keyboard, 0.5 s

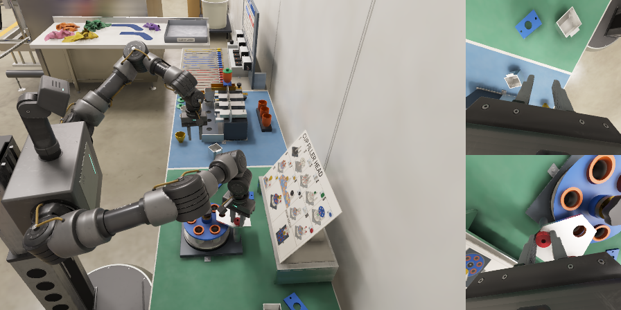R 45 933 742, 0 100 0, -87 0 50, 27. L -146 851 1152, 0 100 0, -99 0 -16, 37. Base. Camera 1869, 2 64 77, 100 -3 0

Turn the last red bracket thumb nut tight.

R> r1 w1 e51 x27
